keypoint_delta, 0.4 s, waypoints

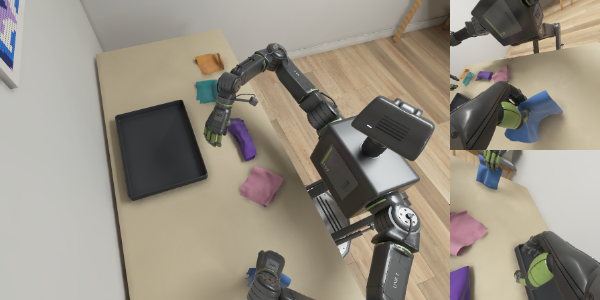R -10 886 597, 1 100 -1, -44 0 -90, 41, tips 15 19 124, 21 75 125, 4 75 125, -12 76 122, -28 78 109. L 144 923 115, -5 99 -9, -45 -11 -89, 0, tips 16 -46 121, 21 -60 125, 4 -60 124, -12 -57 122, -28 -59 109. Base. Camera 1835, 0 85 52, 100 0 0

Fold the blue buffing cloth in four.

R499500500503500505499501497t500500500i500500500m500500500r500500500l500500500 L523514539492497486491500486t501491496i500508498m500501499r500500500l500499500 B500500500
